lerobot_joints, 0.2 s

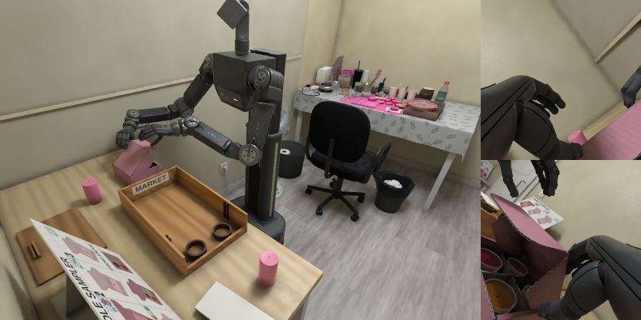R joints 23 28 -14 79 98 -55 -70, 585 -163 113, 33 53 -78, 42 66 62, 50, tips 13 8 105, 17 72 105, 4 70 105, -10 71 102, -23 73 92. L joints 20 13 -53 112 -41 -55 66, 530 -38 187, 72 -24 -66, -67 4 -74, 49, tips 12 -8 104, 18 -70 105, 4 -70 105, -11 -70 102, -23 -72 92. Torso joints 744. Base. Camera 812 999 682, -52 -69 -51, -80 60 1
{"right_j1.pos": 23.0, "right_j2.pos": 27.6, "right_j3.pos": -13.7, "right_j4.pos": 79.1, "right_j5.pos": 97.8, "right_j6.pos": -54.9, "right_j7.pos": -70.4, "right_grip.pos": 62, "right_thumb_x.pos": 13.0, "right_thumb_y.pos": 7.9, "right_thumb_z.pos": 104.9, "right_index_x.pos": 17.3, "right_index_y.pos": 71.6, "right_index_z.pos": 105.3, "right_middle_x.pos": 3.6, "right_middle_y.pos": 70.0, "right_middle_z.pos": 105.0, "right_ring_x.pos": -10.3, "right_ring_y.pos": 70.6, "right_ring_z.pos": 102.3, "right_little_x.pos": -23.3, "right_little_y.pos": 72.5, "right_little_z.pos": 91.5, "left_j1.pos": 20.5, "left_j2.pos": 13.4, "left_j3.pos": -53.3, "left_j4.pos": 112.1, "left_j5.pos": -40.8, "left_j6.pos": -54.5, "left_j7.pos": 66.5, "left_grip.pos": 61, "left_thumb_x.pos": 12.2, "left_thumb_y.pos": -8.2, "left_thumb_z.pos": 104.1, "left_index_x.pos": 17.7, "left_index_y.pos": -70.1, "left_index_z.pos": 105.5, "left_middle_x.pos": 3.7, "left_middle_y.pos": -70.3, "left_middle_z.pos": 105.2, "left_ring_x.pos": -10.7, "left_ring_y.pos": -70.4, "left_ring_z.pos": 102.3, "left_little_x.pos": -23.0, "left_little_y.pos": -72.1, "left_little_z.pos": 92.1, "t1.pos": 744.0, "forward.pos": 0.0, "left.pos": 0.0, "turn_left.pos": 0.0}

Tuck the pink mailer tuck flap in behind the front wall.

{"right_j1.pos": 23.1, "right_j2.pos": 27.9, "right_j3.pos": -13.9, "right_j4.pos": 79.2, "right_j5.pos": 97.6, "right_j6.pos": -55.3, "right_j7.pos": -70.7, "right_grip.pos": 61, "right_thumb_x.pos": 12.7, "right_thumb_y.pos": 7.9, "right_thumb_z.pos": 104.8, "right_index_x.pos": 18.3, "right_index_y.pos": 68.8, "right_index_z.pos": 105.3, "right_middle_x.pos": 3.6, "right_middle_y.pos": 70.1, "right_middle_z.pos": 105.1, "right_ring_x.pos": -10.3, "right_ring_y.pos": 70.8, "right_ring_z.pos": 102.3, "right_little_x.pos": -23.2, "right_little_y.pos": 72.4, "right_little_z.pos": 91.5, "left_j1.pos": 19.9, "left_j2.pos": 7.9, "left_j3.pos": -55.5, "left_j4.pos": 109.1, "left_j5.pos": -47.4, "left_j6.pos": -57.1, "left_j7.pos": 66.5, "left_grip.pos": 62, "left_thumb_x.pos": 12.4, "left_thumb_y.pos": -7.6, "left_thumb_z.pos": 104.1, "left_index_x.pos": 17.7, "left_index_y.pos": -70.4, "left_index_z.pos": 105.5, "left_middle_x.pos": 3.7, "left_middle_y.pos": -70.6, "left_middle_z.pos": 105.2, "left_ring_x.pos": -10.7, "left_ring_y.pos": -70.7, "left_ring_z.pos": 102.3, "left_little_x.pos": -23.0, "left_little_y.pos": -71.7, "left_little_z.pos": 92.1, "t1.pos": 744.0, "forward.pos": -0.1, "left.pos": -0.1, "turn_left.pos": 0.0}
